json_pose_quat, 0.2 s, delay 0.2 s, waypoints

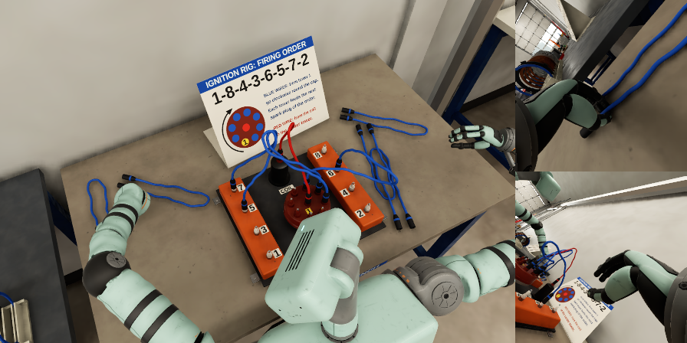R 358 -550 235, 51 71 -48, 24 42 87, 22, tips 12 22 104, 20 57 105, 5 57 105. L 636 393 11, -1 7 -100, -6 -100 -7, 7, tips 13 -30 102, 19 -50 104, 5 -51 104. Base. Camera 4 189 1052, 52 -23 -83, -44 -90 -3
{"right": {"position": [0.358, -0.550, 0.235], "rotation": [0.169, 0.242, 0.826, 0.480], "gripper": 0.022, "thumb": [0.012, 0.022, 0.104], "index": [0.020, 0.057, 0.105], "middle": [0.005, 0.057, 0.105]}, "left": {"position": [0.636, 0.393, 0.011], "rotation": [0.033, -0.999, 0.029, 0.005], "gripper": 0.007, "thumb": [0.013, -0.030, 0.102], "index": [0.019, -0.050, 0.104], "middle": [0.005, -0.051, 0.104]}, "base": [0.000, 0.000, 0.000]}

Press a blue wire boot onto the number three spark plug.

{"right": {"rotation": [0.168, 0.245, 0.823, 0.484]}, "left": {"position": [0.635, 0.393, 0.011], "rotation": [0.034, -0.999, 0.030, 0.004], "gripper": 0.000, "thumb": [0.013, -0.034, 0.102], "index": [0.020, -0.049, 0.104], "middle": [0.005, -0.048, 0.103]}}
